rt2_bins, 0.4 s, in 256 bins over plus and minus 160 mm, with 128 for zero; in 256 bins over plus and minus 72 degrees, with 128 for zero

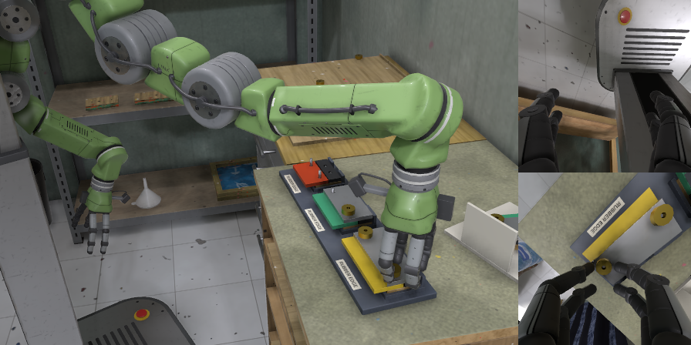R 330 -719 925, 0 0 -100, 87 50 0, 27, tips 18 -22 147, 18 21 147, -18 21 146, -18 -21 147. L 59 189 552, -42 0 -91, 0 -100 0, 126, tips 18 74 147, 18 -74 147, -18 -74 147, -18 74 147. Base. Camera -165 -1153 1465, 44 74 -50, 85 -53 -5

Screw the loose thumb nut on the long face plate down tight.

0 134 138 128 128 128 214 201 128 128 128 128 128 128 128 128 128 128 128 128 128 128 128 128 128 128 0 128 128 128 128 128 128 128 128 128 128 128 128 128 128 128
